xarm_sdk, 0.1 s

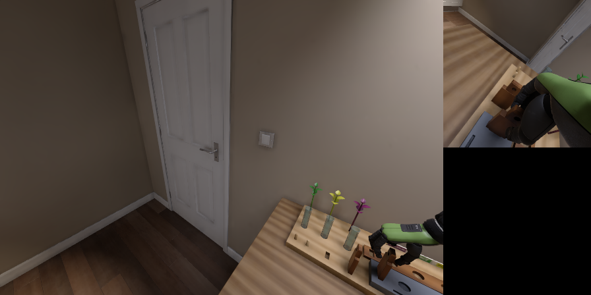R 459 -535 130, -1 -1 -100, 64 77 -1, 29, tips 15 24 125, 24 68 125, 6 69 125, -10 40 66. Base. Head -1 23. Camera 143 -3 642, 92 -2 -39, -3 -100 0
arm.set_servo_cartesian([459.5, -534.6, 130.1, -179.3, 0.2, 140.2])
arm.set_gripper_position(260)
arm.move_thumb(15.3, 24.4, 124.7)
arm.move_index(23.7, 68.4, 125.3)
arm.move_middle(6.3, 69.1, 125.5)
arm.move_ring(-10.2, 40.2, 65.9)
base.move(0.0, 0.0, 0.0)
head.move(-1.5, 22.9)

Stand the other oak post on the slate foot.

arm.set_servo_cartesian([459.5, -534.9, 134.4, -179.3, 0.2, 140.1])
arm.move_thumb(15.5, 24.0, 124.6)
arm.move_index(23.6, 68.4, 125.3)
arm.move_middle(6.3, 69.1, 125.4)
arm.move_ring(-10.2, 40.2, 66.0)
